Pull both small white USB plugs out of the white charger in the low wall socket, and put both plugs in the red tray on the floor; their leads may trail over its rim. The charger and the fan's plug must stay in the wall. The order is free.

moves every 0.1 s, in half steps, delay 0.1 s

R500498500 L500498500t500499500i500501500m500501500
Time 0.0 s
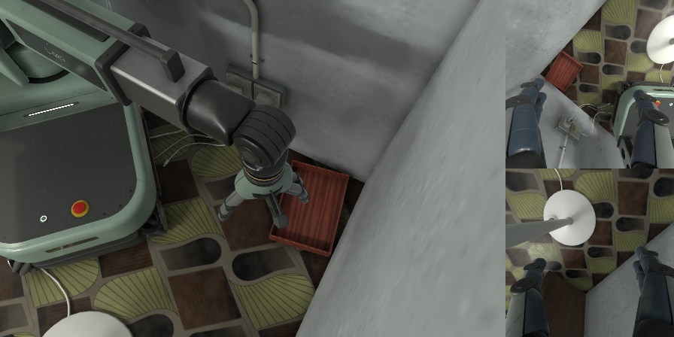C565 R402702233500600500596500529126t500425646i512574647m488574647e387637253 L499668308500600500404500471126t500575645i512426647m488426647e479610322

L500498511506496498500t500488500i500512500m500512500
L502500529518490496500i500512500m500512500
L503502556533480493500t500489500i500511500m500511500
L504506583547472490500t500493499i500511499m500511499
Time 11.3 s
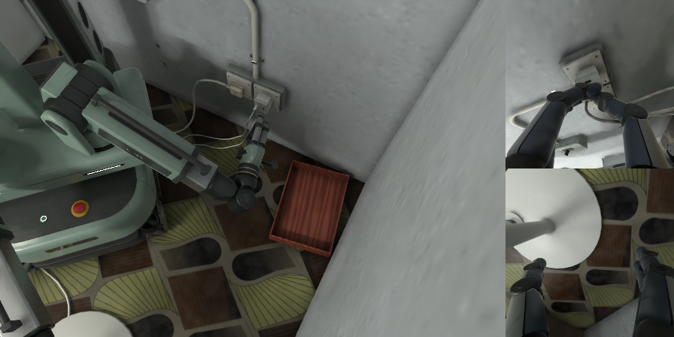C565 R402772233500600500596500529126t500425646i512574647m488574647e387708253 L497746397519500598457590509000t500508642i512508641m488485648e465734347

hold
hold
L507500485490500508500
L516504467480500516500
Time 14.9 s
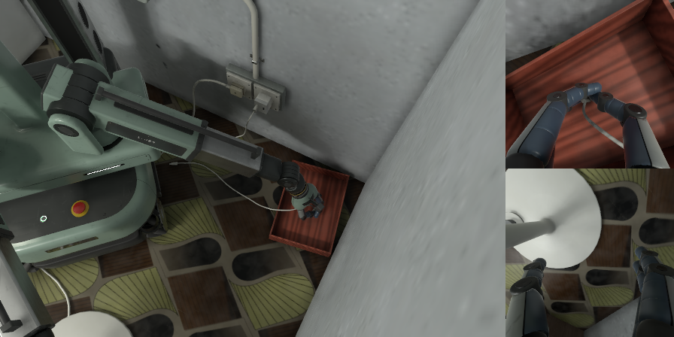C565 R402772233500600500596500529126t500425646i512574647m488574647e387708253 L543813352541590485431520430000t500508642i512508641m488482649e496746365

L496496495t500509501i500485502m500493499
L496498495t500523503i500472505m500482497
L496498495t500527503i500464506m500482497
L495496498t500520502i500469504m500488498
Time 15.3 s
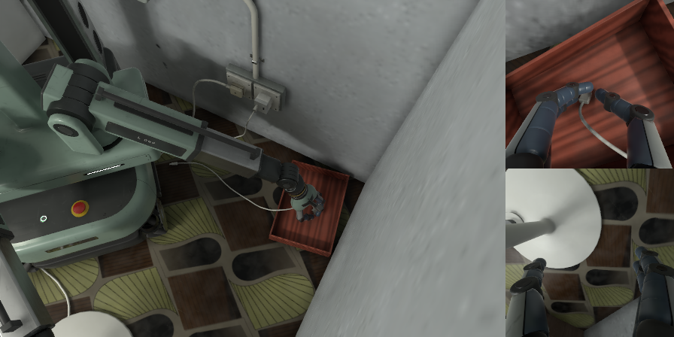C565 R402772233500600500596500529126t500425646i512574647m488574647e387708253 L542813351541590485431520430033t500527645i512485645m488468647e495746364

L495494498i500480502m500496500
L497494497
L496492495t500502500
L496488495i500498500
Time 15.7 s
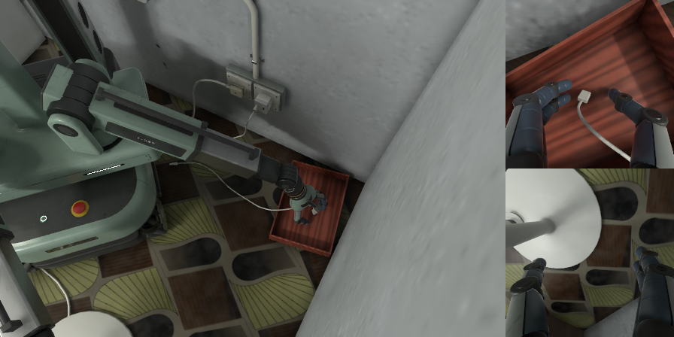C565 R402772233500600500596500529126t500425646i512574647m488574647e387708253 L541812350541590485431520430054t500536645i512466646m488464647e494745363

L495468498
L493444498i500499500
L491410499
L489384500501498502500t500494500i500506500m500506500
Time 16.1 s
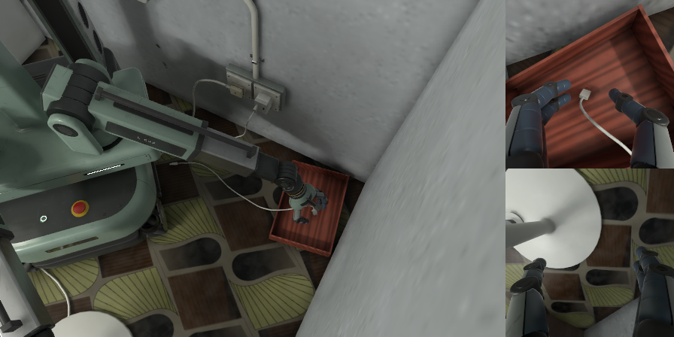C565 R402772233500600500596500529126t500425646i512574647m488574647e387708253 L540806350541590485431520430056t500537645i512465646m488464647e493742363

L483372506510494509500t500488500i500512500m500512500
L476374515519486519500m500512499
L463386528533476529500t500489498i500508499m500509498
L451400541545466531500t500497500i500503500m500504500
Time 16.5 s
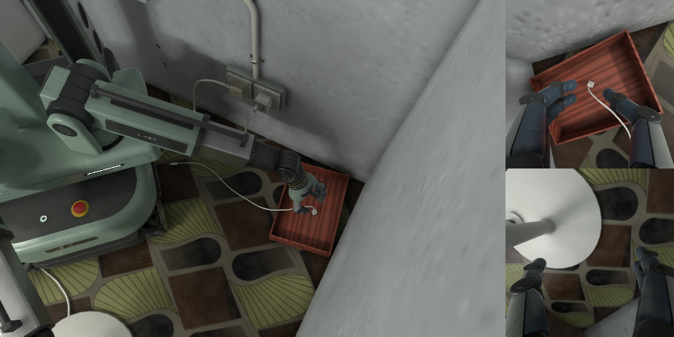C565 R402772233500600500596500529126t500425646i512574647m488574647e387708253 L537785351536593492433520428035t500527645i512475646m488474647e491724361

L441414550554458528500t500487496i500510497m500511497
L438422554560454521500t500501501i500500501m500499501
L437430556562452512500m500499501
L437436556565452503500
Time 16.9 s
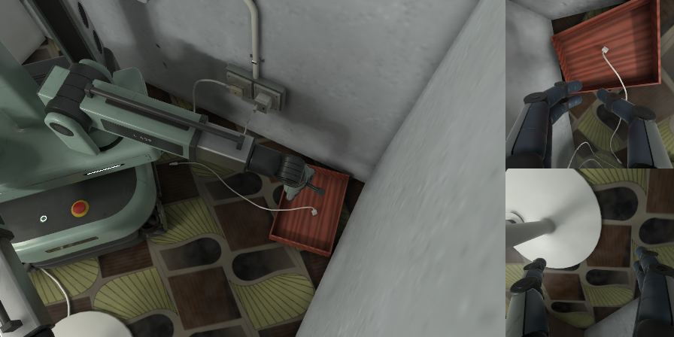C565 R402772233500600500596500529126t500425646i512574647m488574647e387708253 L525769362517593533450537422026t500522644i512478646m488478646e491708349

L439442555565454492500
L441446555564458484500m500499500
L441452555564460477500
L441456557564464471500
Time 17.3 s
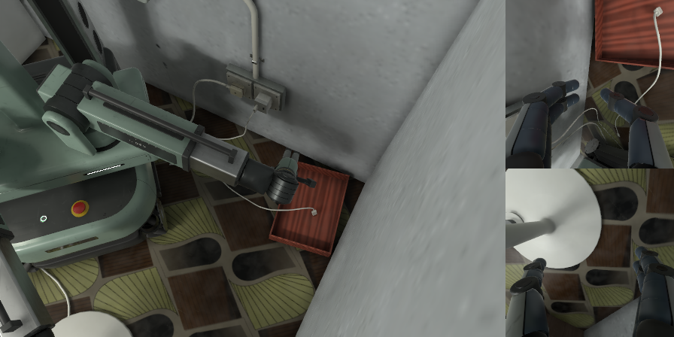C565 R402772233500600500596500529126t500425646i512574647m488574647e387708253 L514760372509573567474567431031t500524645i512477647m488477647e486710341

L443458556563468463500
L446462557562472459500
L448464558558476454500
L450468558557480450500
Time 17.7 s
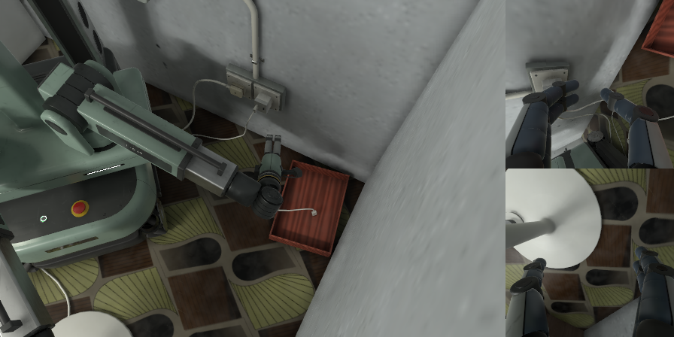C565 R402772233500600500596500529126t500425646i512574647m488574647e387708253 L506753382509546588499589454031t500524645i512477647m488476647e480717338

L453472559554484447500
L455476560551488446500
L462482560543494453500
L467486558535496460500
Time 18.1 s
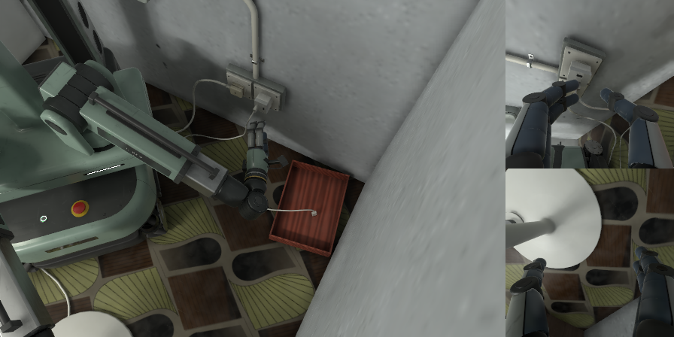C565 R402772233500600500596500529126t500425646i512574647m488574647e387708253 L497747394509510599534593487031t500524645i512477647m488476647e471731343

L479492554521498476500
L486496550
L489498542
L491498535
